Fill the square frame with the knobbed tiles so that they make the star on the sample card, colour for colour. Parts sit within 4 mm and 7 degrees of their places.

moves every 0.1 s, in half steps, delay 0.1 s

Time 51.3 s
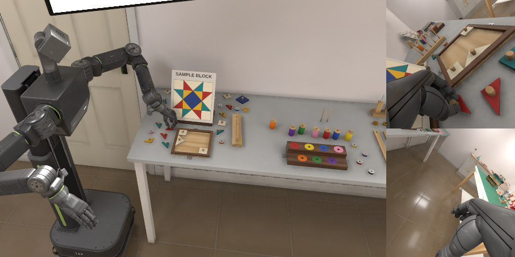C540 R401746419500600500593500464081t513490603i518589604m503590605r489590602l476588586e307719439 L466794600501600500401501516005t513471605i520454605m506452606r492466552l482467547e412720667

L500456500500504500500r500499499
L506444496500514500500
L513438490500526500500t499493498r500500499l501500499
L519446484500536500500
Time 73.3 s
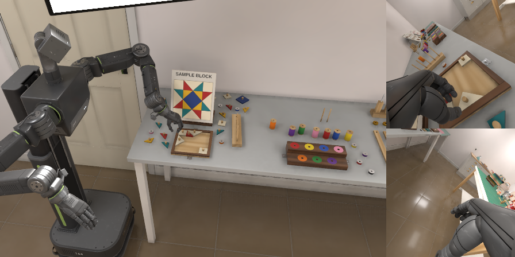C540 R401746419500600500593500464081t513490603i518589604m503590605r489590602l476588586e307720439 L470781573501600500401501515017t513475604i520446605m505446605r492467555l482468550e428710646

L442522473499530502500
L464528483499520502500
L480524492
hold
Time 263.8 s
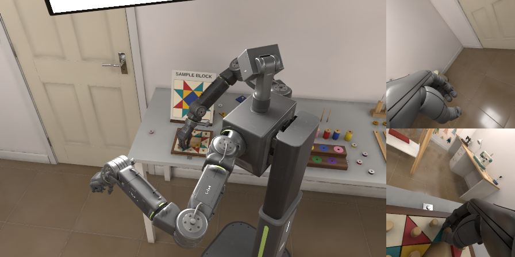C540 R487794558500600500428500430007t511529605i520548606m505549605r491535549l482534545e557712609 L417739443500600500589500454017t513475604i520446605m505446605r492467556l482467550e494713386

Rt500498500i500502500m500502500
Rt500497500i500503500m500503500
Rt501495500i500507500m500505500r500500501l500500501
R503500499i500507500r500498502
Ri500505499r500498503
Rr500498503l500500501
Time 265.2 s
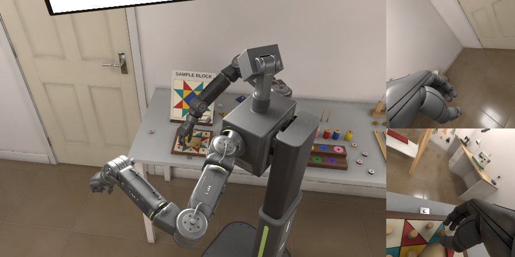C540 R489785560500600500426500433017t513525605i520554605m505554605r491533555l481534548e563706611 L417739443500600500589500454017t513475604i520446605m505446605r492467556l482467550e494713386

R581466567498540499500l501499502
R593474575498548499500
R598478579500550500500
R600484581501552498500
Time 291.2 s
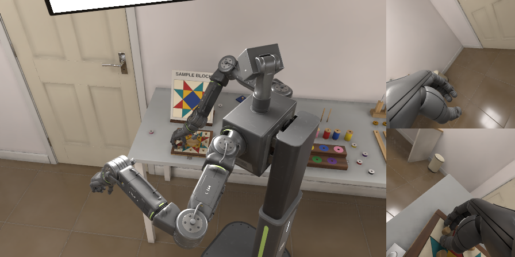C540 R478793557500600500401500515017t513524604i520554605m505554605r491533555l482533550e542705600 L417739443500600500589500454017t513475604i520446605m505446605r492467556l482467550e494713386

hold
Ri500494500m500496500
Rt500503500i500494500m500496500
Rt500503501i500494500m500496501
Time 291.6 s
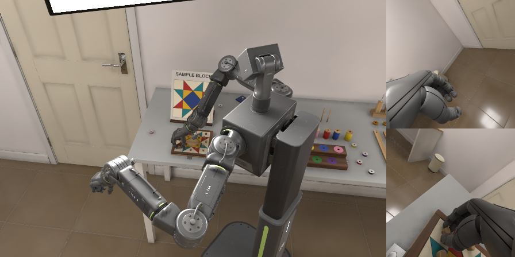C540 R478793557500600500401500515008t513528604i520548606m505550605r491533555l482533550e542705601 L417739443500600500589500454017t513475604i520446605m505446605r492467556l482467550e494713386

Rt500504500i500496499m500496500
Rt500499500i499500499m500495500
Rt500504499i499496499m500498499
Rt501509497i498494498m500497498r500501499l500500499
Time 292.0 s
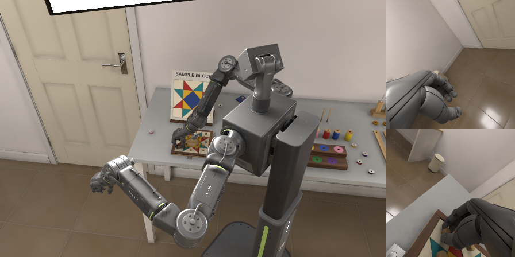C540 R478793557500600500401500515006t513527605i520546606m506546606r491533555l482533550e542705601 L417739443500600500589500454017t513475604i520446605m505446605r492467556l482467550e494713386

Rt501508498i499495499m500499499r500500498l501500498
Rr500500497
R505498497l501500498
hold
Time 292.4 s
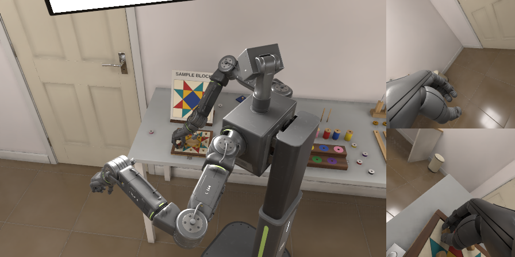C540 R478793557500600500401500515005t513529605i520545606m506547606r491533553l482533548e542705601 L417739443500600500589500454017t513475604i520446605m505446605r492467556l482467550e494713386

R505500497
Rm499497499r500501499l500501499
R503502499
R502504501e502512501
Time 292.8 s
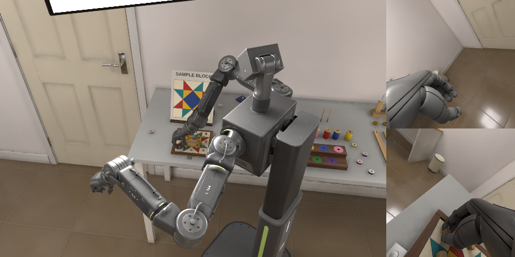C540 R479793557500600500401500515005t512529605i520545606m505547606r492534552l482534546e543705601 L417739443500600500589500454017t513475604i520446605m505446605r492467556l482467550e494713386

R500506500e505518504
Rt501507498r500501499l500500499e505518504
Rt501508498m500497498r500501498
L502498501
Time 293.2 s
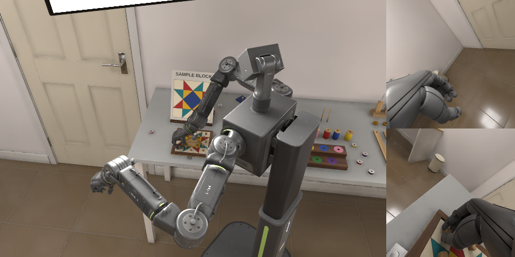C540 R478793557500600500401500515004t512529605i520544606m505546605r492535551l482534546e543707601 L417739443500600500589501454017t513475604i520446605m505446605r492467556l482467550e494714386

Rl500501499
Rr500500499
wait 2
R499502502
hold
R497502501
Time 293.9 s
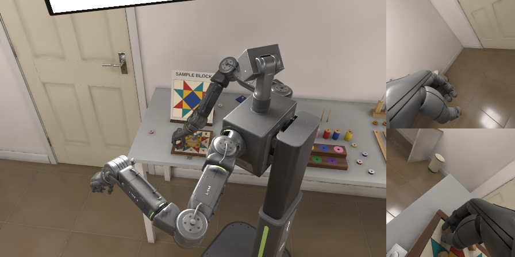C540 R478794557500600500401500515004t512529605i520544606m505546605r492535549l482535545e543708601 L417739443500600500589501454017t513475604i520446605m505446605r492467556l482467550e494714386

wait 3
Rt500506498i500498499m500498499
Rt500502500i500499500m500499500
Rt500499500i500501500m500501500
Rt500499500i500502500m500502500
Rt500498500i500503500m500502500
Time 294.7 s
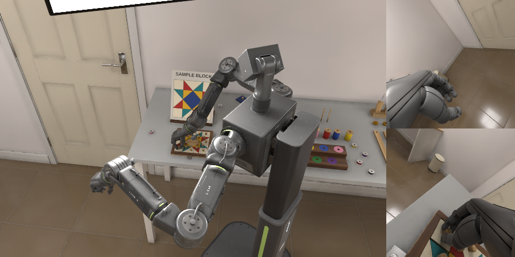C540 R478794557500600500401500515006t512528605i520544606m505547605r492535549l482535545e543708601 L417739443500600500589501454017t513475604i520446605m505446605r492467556l482467550e494714386

Rt500497500i500503500m500503500
Rt500494500i500507500m500505500r500500501l500500501
Ri500508500m500505500r500500502
Rt501495500i500506500r500500503l501498503
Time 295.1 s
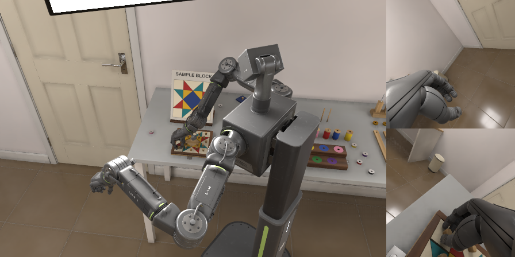C540 R478794557500600500401500515012t512525604i520549605m505551605r492535550l482535545e543708601 L417739443500600500589501454017t513475604i520446605m505446605r492467556l482467550e494714386

Rt501495500r500500503
R504500501l500499503
R504492501i500501500r500500502
R504482501m501500500
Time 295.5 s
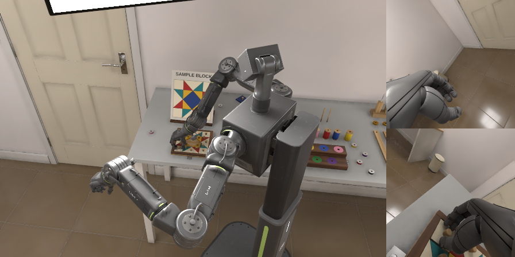C540 R478794557500600500401500515020t513521604i520554605m505554605r492535553l482533548e543708601 L417739443500600500589501454017t513475604i520446605m505446605r492467556l482467550e494714386

R505464504t500501500i499500500r500499502l501500501
R509452505500502500500t500507499i499497499m500498499r500499500l501500500
R525446519500506500500t500503500i500499500m500501500r500499501l501500501
R544450531500508500500t500502500i500499500m500499500
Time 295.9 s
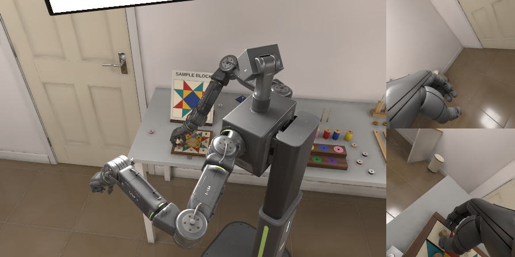C540 R478788558500600500401500516017t513523604i519553605m505553604r492534554l482533549e545703602 L417739443500600500589500454017t513475604i520446605m505446605r492467556l482467550e494714386

R569456552500514500500t500505499i500498500m500498500r500500499l500500499e571464540
R589464567500518500500t500501500i500501500m500501500r500500501l500500501
R605472577498522499500e620494552
R613480584499524497500m500502501r500500501l500500501e641506553
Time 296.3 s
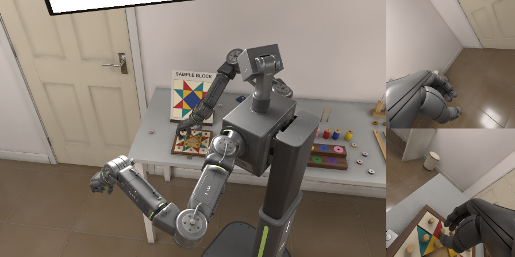C540 R489781566499600500403499523014t513526604i520552605m505553605r492534555l482533550e559699610 L417739443500600500589500454017t513475604i520446605m505446605r492467556l482467550e494713386

R617484587501524498500e654526542
R619488587501526498500e670532533
R618492589501528498500e673534517
R618494589501528498500e676534501
